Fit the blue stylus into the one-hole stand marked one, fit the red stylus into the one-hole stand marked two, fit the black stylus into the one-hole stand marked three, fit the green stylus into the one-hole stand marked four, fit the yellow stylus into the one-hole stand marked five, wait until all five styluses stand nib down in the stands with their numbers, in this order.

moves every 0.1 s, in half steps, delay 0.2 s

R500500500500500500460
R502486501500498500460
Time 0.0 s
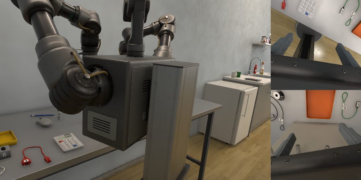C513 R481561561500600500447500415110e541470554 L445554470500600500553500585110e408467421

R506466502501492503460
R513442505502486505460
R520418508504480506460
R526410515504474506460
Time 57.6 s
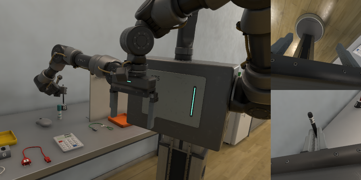C513 R371595592501534594600500499008e403522509 L496554376500600500416500554110e545467338

R498524499
R500522500
R500518500
R501512498
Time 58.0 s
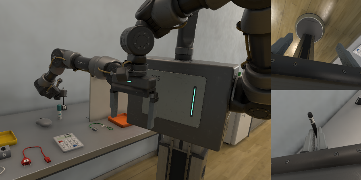C513 R371599592501534594600500499008e403526509 L495554376500600500416500554110e545467338

R501506498
hold
R500504500
hold
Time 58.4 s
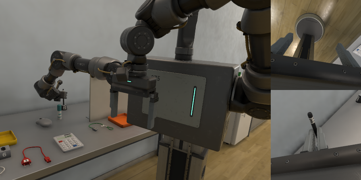C513 R371601592501534594600500499008e402529508 L496554376500600500416500554110e545467338

hold
R500500500500500500500
hold
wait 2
R500500500500500500523
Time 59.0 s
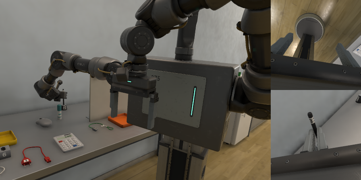C513 R371601592501534594600500499008e402529508 L496554376500600500416500554110e545467338

hold
hold
hold
hold
hold
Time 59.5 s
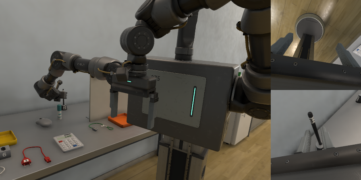C513 R371602592501534594600500499031e402529508 L495554376500600500416500554110e545467338

R500496494
R501486477
R501470460497500501500
R499444454493500501500
R496424462485500500500
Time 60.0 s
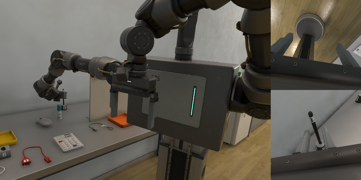C513 R371601590501534594600500499031e402527508 L495554376500600500416500554110e545467338

R496416479474500500500
R497420492468500500500
R500436494464498498500
R504454491463498500500
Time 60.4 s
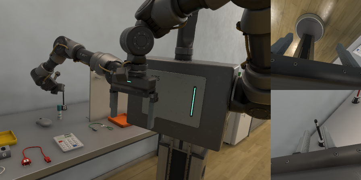C513 R370586582500544590600500499031e407508510 L495554375500600500416500554110e545467338

R509468489463500500500
R512478486463500500500
R515488484463498500500
R519494486466498499500
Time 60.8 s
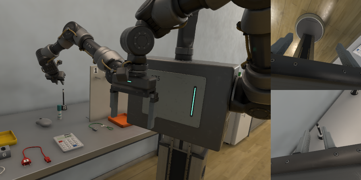C513 R371575579500569572600500500031e420490515 L496554376500600500416500554110e545467338

R520500489470500499500
R515504489475500498500
R512504492483500500500
R507502494489500500500
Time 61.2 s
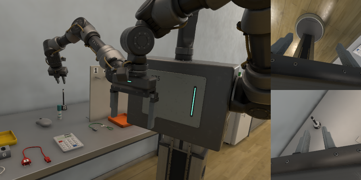C513 R375574576499585553600500501031e427487519 L496554376500600500416500554110e545467338

R503500497
hold
hold
B499500500
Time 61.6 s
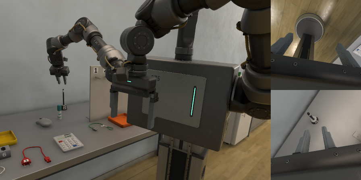C513 R376574575500588547600500501031e429486520 L496554376500600500416500554110e545467338

B495500498
B489500495
B482500491
B475500489
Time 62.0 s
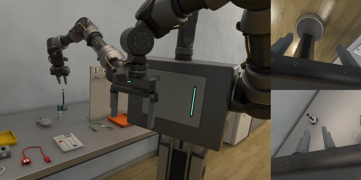C513 R377574577500588548600500501031e430487521 L496554376500600500416500554110e545467339

B468500486
B462500484
B457501480
R504500501 B452501477
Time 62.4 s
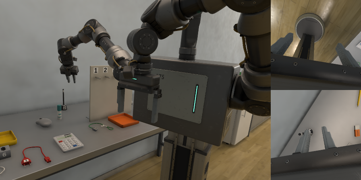C513 R390574594502588547600500497031e438487534 L500554389500600500418500557110e548467348

B447501476
B442501475
B438502471
B434502469
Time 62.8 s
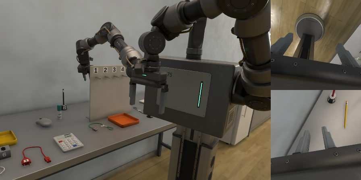C513 R413575622505588547599500490031e457487558 L509554410500600500422500563110e553467365

R503498503 B431502470
R504500501499500502500 B430502470
B429502467
R503498499 B429502467
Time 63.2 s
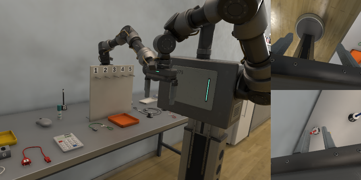C513 R448575658509588546598500481031e484487589 L524554438500600500428500570110e563467388

B427502467
R502498501 B429502468
L500500500 B429502468
B431502468
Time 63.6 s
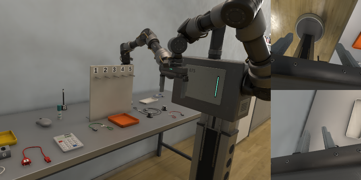C513 R495575697514588545595500470031e528486628 L545554469500600500437500577110e580467418

B433502469
B438502472
B441502474
B445502476
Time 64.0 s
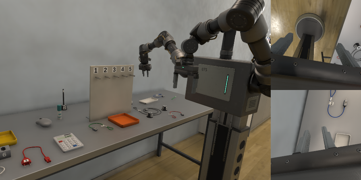C513 R532575722518588543592500462031e554486647 L562554491500600500443500582110e591467434

B449501478
L501500498 B455501480
B460501482
R495498496 B466501484
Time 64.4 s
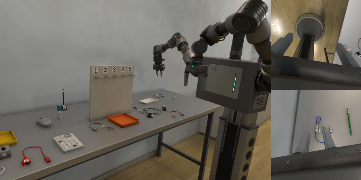C513 R566575741521588542589501455031e585486666 L580554509500600500450500586110e605467451

B473501488
B479501491
B485501495
B492500498
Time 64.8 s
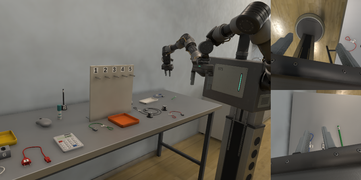C513 R588575751523588541587501451031e604486676 L591554519500600500454500589110e614467461

hold
hold
hold
hold
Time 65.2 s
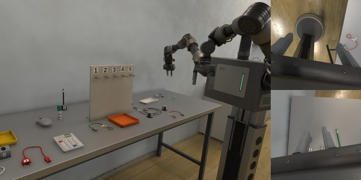C513 R591575753523588541587500451031e609486679 L593554520500600500454500589110e617467463

hold
hold
L501500498
hold
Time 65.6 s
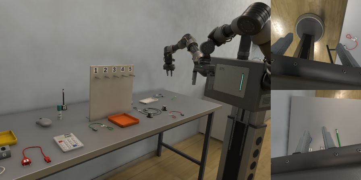C513 R592575753523588541587500450031e609486679 L593554521500600500454500589110e617467463

hold
hold
R515504500491500505500
R529512499480500511500
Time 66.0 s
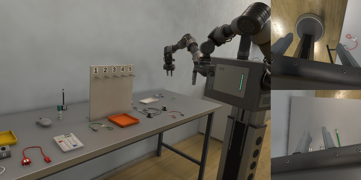C513 R591574753523588541587500450031e609486679 L593554520500600500454500589110e617467463

R541534490467498517500
R546558482461498523500
R547574474458498524500
R544578466458498524500
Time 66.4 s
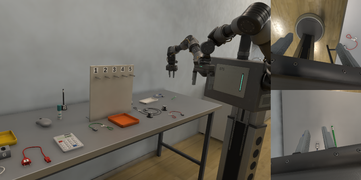C513 R598580751514596524587500451031e615489681 L593554520500600500454500589110e617467463

R539578457458498524500
R534574453459498522500
R524562456463498517500
R515550463470498516500
